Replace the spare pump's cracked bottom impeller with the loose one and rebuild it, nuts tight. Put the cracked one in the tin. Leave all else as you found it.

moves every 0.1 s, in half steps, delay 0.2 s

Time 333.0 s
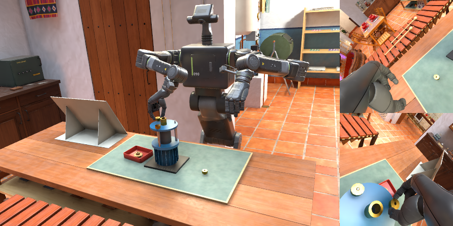C520 R476612555501600500403501524009t515530624i516564625m507544563r490541557l478541551e465555619 L555602515500600500560500580021t515478624i515428625m507457574r490460566l479461559e638571570

R498496505499448498500t500497500i501500499e463474516
R497498504499404498500t499497500i500501499e435450535
R497498504498384501500t499497500i500502500
R500500504500382500500t500497500m500500501
R499498503500382500500m500500505r500500502l500500503
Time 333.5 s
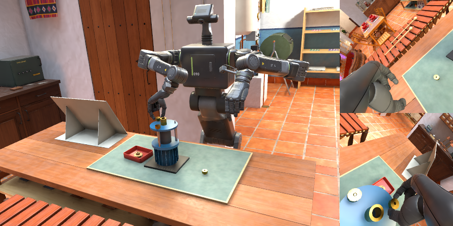C520 R476612555500600500401500517012t515527624i516566625m507544564r490541558l478541552e464552620 L555601515500600500560500580021t515478624i515428625m507457574r490460566l479461559e638571570

R499498503499382498500i499501500m500500506l500499503
R499498503499384498500m500500506r500499506e417502568
R499496503499386498500t500504500i499497500m500500506r500499507l501499505
R499496503499392498500t500505500i500496500l501499505
R499498503499402498500i500495500e456512546
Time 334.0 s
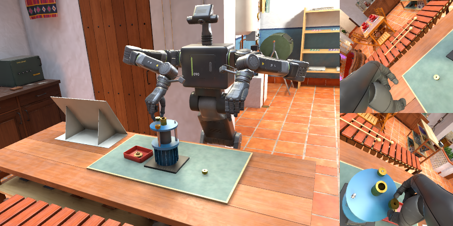C520 R477612556500600501436501423016t515525624i515569625m507543570r490541561l478540555e443549636 L555601515500600500560500580021t515478624i515428625m507457574r490460566l479461559e638571570

R498498501497434499500t500504500i500495500
R497496499497472499500t500504500i500499500
R498498501499494498500t500503499i500497499r500500499
R498498501499502498500t500507498i501493498m500500498r500501498l500501498
R499498503499534498500t501512497i502489497m500500497r500500497l501500497e507512488
